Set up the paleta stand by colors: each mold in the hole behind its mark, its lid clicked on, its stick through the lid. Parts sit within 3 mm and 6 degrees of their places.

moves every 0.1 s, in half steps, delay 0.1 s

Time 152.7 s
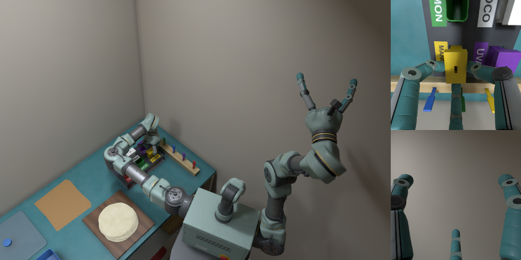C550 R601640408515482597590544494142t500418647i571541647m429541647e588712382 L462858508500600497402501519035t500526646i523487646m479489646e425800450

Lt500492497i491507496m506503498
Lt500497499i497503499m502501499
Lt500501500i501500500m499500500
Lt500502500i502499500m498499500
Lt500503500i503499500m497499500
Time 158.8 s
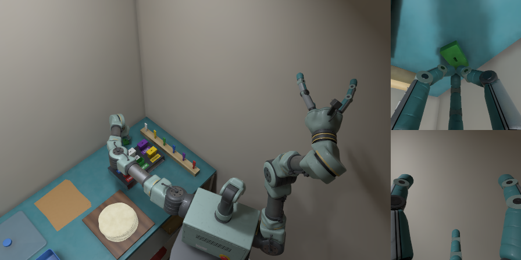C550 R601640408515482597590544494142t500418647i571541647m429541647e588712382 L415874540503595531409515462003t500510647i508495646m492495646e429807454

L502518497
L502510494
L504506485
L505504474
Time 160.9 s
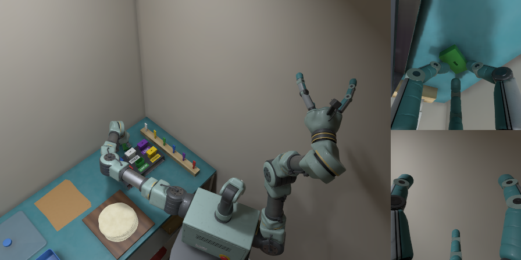C550 R601640408515482597590544494142t500418647i571541647m429541647e588712382 L416874529503596529404511473045t500535647i524486647m476486646e421803443

L503476500489572524500i505497500
L502476501488576526500
L502476501488578526500t500499500
L502478504487580523500
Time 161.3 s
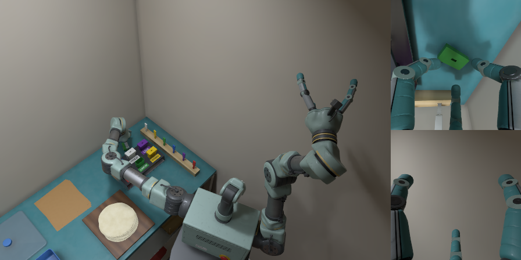C550 R601640408515482597590544494142t500418647i571541647m429541647e588712382 L416871529500597523401497511058t500538647i532482646m468482646e423804447

L502478504486582522500
L501482508484582521500
L501490511484582521500
L500498513485580519500
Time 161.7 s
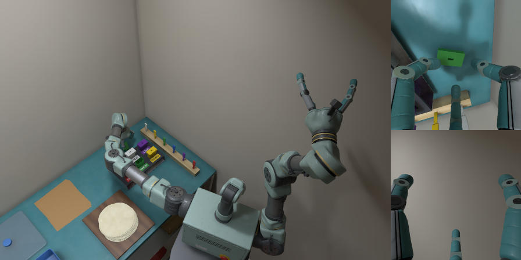C550 R601640408515482597590544494142t500418647i571541647m429541647e588712382 L416869530497599517413490547058t500537647i532482646m468482646e425804450

L501504508485576516500
L502508504487568513500
L500508500487560510500
L501506498491548508500
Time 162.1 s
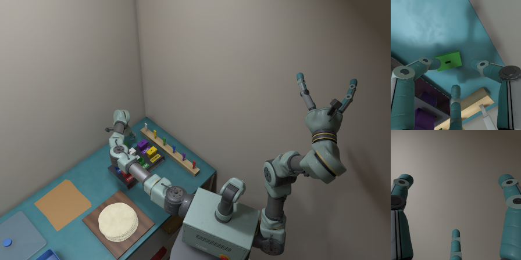C550 R601640408515482597590544494142t500418647i571541647m429541647e588712382 L416869532494599510440488579058t500537647i532482646m468482646e430804456

L501504498492536507500
L502502497495522504500
L502500497498512503500
hold
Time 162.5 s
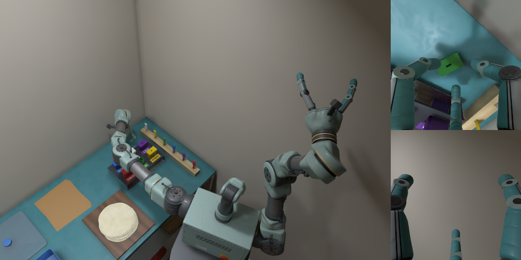C550 R601640408515482597590544494142t500418647i571541647m429541647e588712382 L416871532492599507460490591058t500537647i532482646m468482646e432805459

hold
hold
L499506494
L496518495
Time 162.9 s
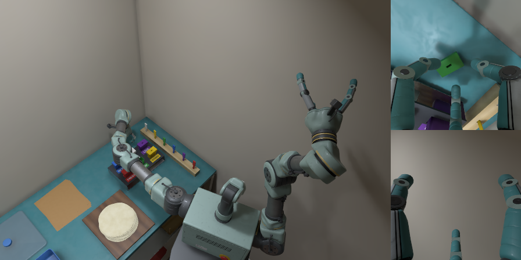C550 R601640408515482597590544494142t500418647i571541647m429541647e588712382 L416871532492599507462490592058t500537647i532482646m468482646e432805459

L496530495
L496538495
L499538494500502500500
L501534496t500496500i497502500m503502500
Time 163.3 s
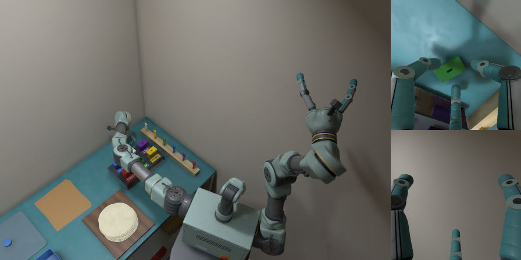C550 R601640408515482597590544494142t500418647i571541647m429541647e588712382 L415877532492599507462491592058t500537647i532482646m468482646e433807459

L502524497t500495500i496502500m504502500
L502516497t500495500i496502500
Lt500495500i496502500m504502500
Lt500495500i496502500
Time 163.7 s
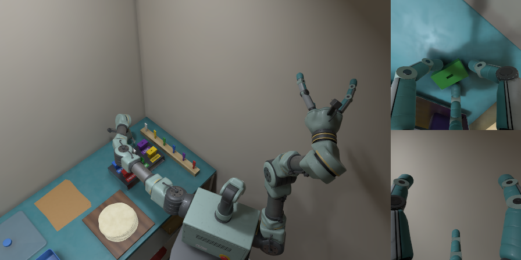C550 R601640408515482597590544494142t500418647i571541647m429541647e588712382 L415881532492599507463491592049t500532646i528484646m472484646e434809459

Lt500495500i496502500m503502500
Lt500495500i496502500m503502500
Lt500495500i496502500m503502500
Lt500495500i496502500m503502500
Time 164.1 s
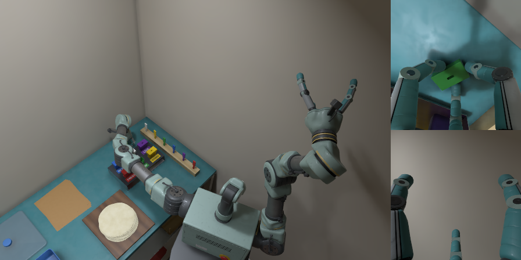C550 R601640408515482597590544494142t500418647i571541647m429541647e588712382 L415881532492599507463491592038t500525647i524486647m475486646e434809459

Lt500498499i497502499
Lt500494497i491506496m509505496
Lt500489495i485509493m516509493
Lt500488495i484509493m516509493
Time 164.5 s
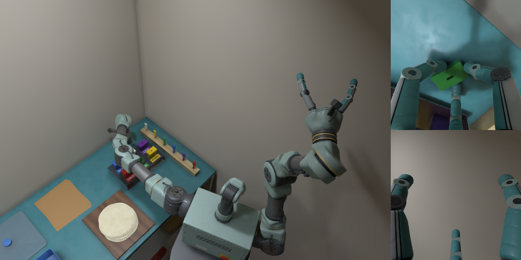C550 R601640408515482597590544494142t500418647i571541647m429541647e588712382 L415881532492599507463491592035t500523646i522487646m476486646e434809459

L501488498
L502474497t500490496
L504454495500506500500
L503430492503512500500i485507493
L508410486503522500500
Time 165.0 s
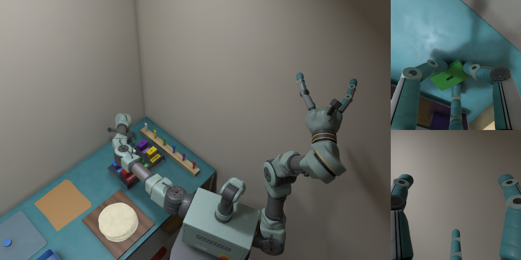C550 R601640408515482597590544494142t500418647i571541647m429541647e588712382 L415877532492599507464491593034t500522646i522488646m477487646e432807458

L514390478503530500500
L526380462503540502500
L539376442505548504500
L555390421506558505500
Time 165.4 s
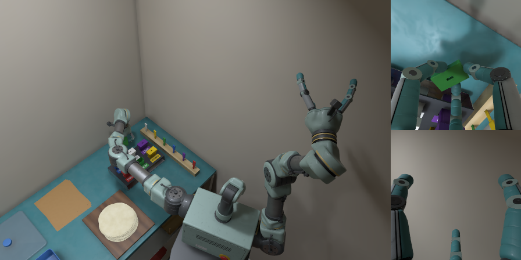C550 R601640408515482597590544494142t500418647i571541647m429541647e588712382 L417864530493599510477489597034t500522646i522488646m476487646e428802454

L568414401506566505500
L581442385507572508500
L588466376507576508500i485507493m516507493
L591484375507576508500e454506402
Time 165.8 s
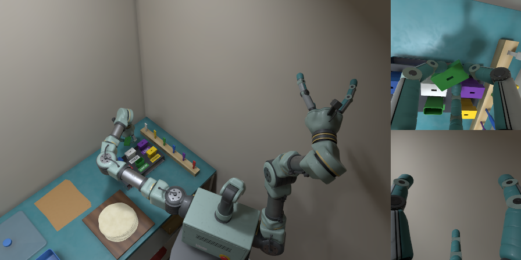C550 R601640407515482597590544494142t500418647i571541647m429541647e588712382 L426849517494599516510485598033t500522646i522488646m476487646e418798439

L587494380507572508500e464510409
Re500502503 L580500390505566509500e474514422
L569506404505556509500
L554510426505546506500
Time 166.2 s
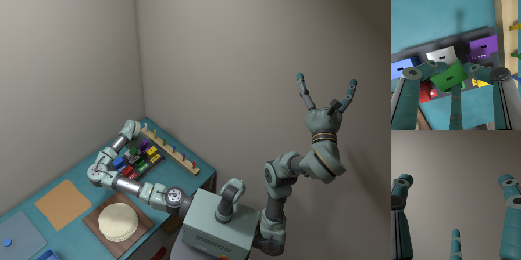C550 R601640408515482597590544494142t500418647i571541647m429541647e588712382 L440847499496597522548483586033t500522646i522488646m477487646e412799423

L537516448504532505500
L523516470502520501500
L512510484
hold
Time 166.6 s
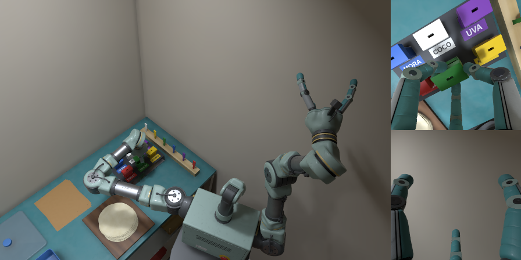C550 R601640408515482597590544494142t500418647i571541647m429541647e588712382 L447850489497597525565483574033t500522646i522488646m477487646e410800417

hold
hold
L501508498500502500500
L501520498
L501528498499502502500i484506493m516506493
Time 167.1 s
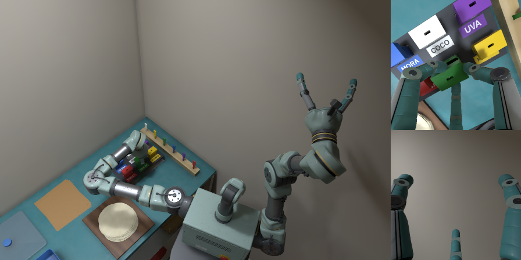C550 R601640408515482597590544494142t500418647i571541647m429541647e588712382 L447851489498597525566483573033t500522646i522488646m477487646e410800416

L500526497
L500518497
L501510498
L500504503
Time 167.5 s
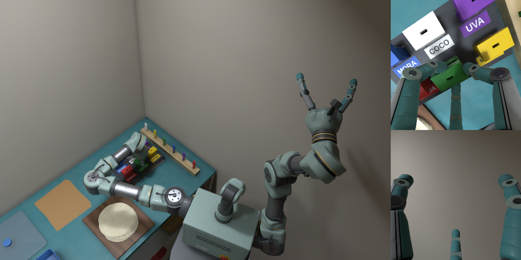C550 R601640408515482597590544494142t500418647i571541647m429541647e588712382 L447855489498597524567484572033t500522646i522487646m477487646e410800416

L501500508
L500498510498500499500
L500498510494500498500
L500500507488500496500
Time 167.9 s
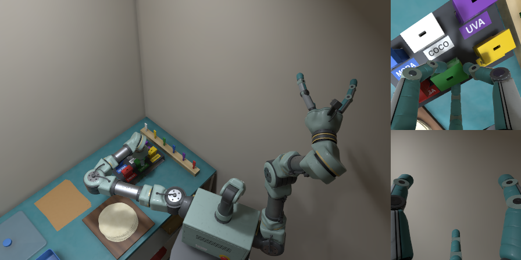C550 R601640408515482597590544494142t500418647i571541647m429541647e588712382 L447856490498597524567484572033t500522646i522487646m477487646e410800417

L501502506482500494500
L500504503480500493500
L500504500482500494500
L501504496486500495500
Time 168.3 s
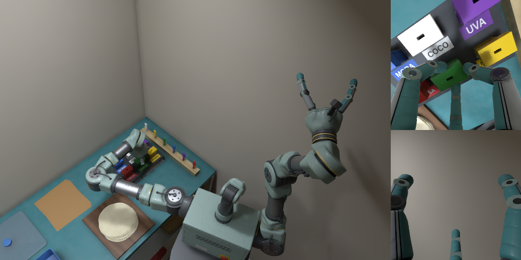C550 R601640408515482597590544494142t500418647i571541647m429541647e588712382 L447857491501599515567488574033t500522646i522487646m477486646e412800422

L500502493
L500500493496500499500
hold
L501498496
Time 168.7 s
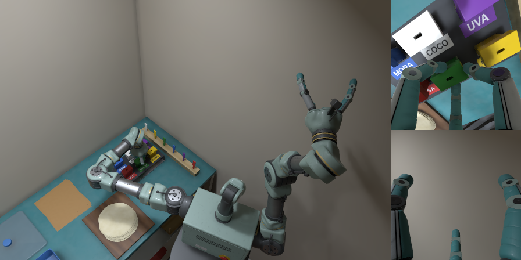C550 R601640408515482597590544494142t500418647i571541647m429541647e588712382 L447858491503599510567491574033t500522646i522487646m477486646e412800423

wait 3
Lt500493497i487504495m513505495
Lt500498499i496502499m505502499
Lt500501500i501500500m499500500
Lt500502500i502499500m498499500
Lt500503500i502498500m497498500
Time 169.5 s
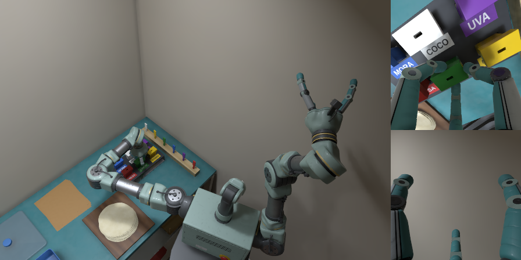C550 R601640408515482597590544494142t500418647i571541647m429541647e588712382 L447858490502599510567491574037t500523646i523487646m475486646e412800423

Lt500504500i503498500m497498500
Lt500506500i503498500m496497500
Lt500505500m499499500
L502494497t500504500i502499500
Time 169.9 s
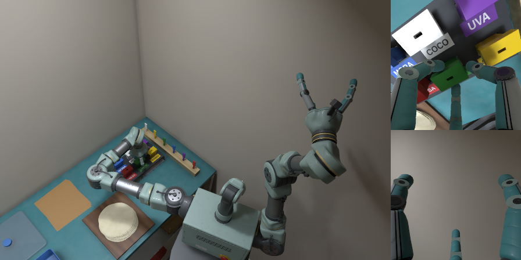C550 R601640408515482597590544494142t500418647i571541647m429541647e588712382 L447858490503599510567491574046t500529646i526484646m471484646e412800423

L502484497t500502501m501501501
L501474496498500499500
L500470497494500501500
L498472493490500503500t500496500i497502500m503502500
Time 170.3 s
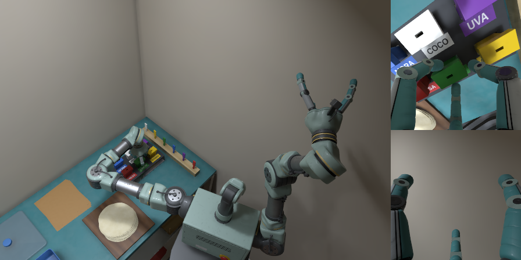C550 R601640408515482597590544494142t500418647i571541647m429541647e588712382 L447856490503600510566491574048t500532647i528484646m472484647e412799423

L493482490486500505500t500488500i490506500m511506500
L489492484484500505500t500488500m511506500
L491496485t500488500i490506500m511506500
L496498489t500494500i496503500m506503500
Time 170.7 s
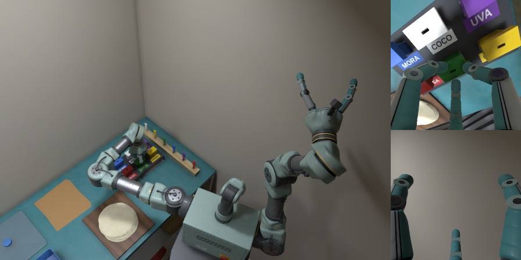C550 R601640408515482597590544494142t500418647i571541647m429541647e588712382 L445854489501600501567498575024t500519647i518489647m482490647e413799426

L500504493t500494500i496503500m505503500
L501512496499500502500t500494500i496503500m505503500
L501518496t500494500i496502500m505503500
L500520497t500494500i495502500m505503500
